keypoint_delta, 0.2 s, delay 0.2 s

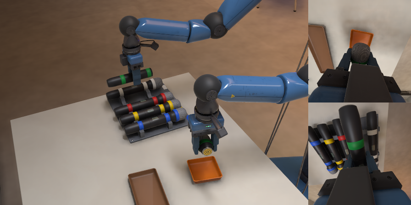R -113 787 1200, 1 100 0, -38 0 92, 39. L 118 798 816, 0 100 0, 98 0 18, 48. Base. Camera 916, -3 60 80, 100 5 0

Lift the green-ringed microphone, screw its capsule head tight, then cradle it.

R530480482479490472498503457 L526479493447504518471487510 B500500500
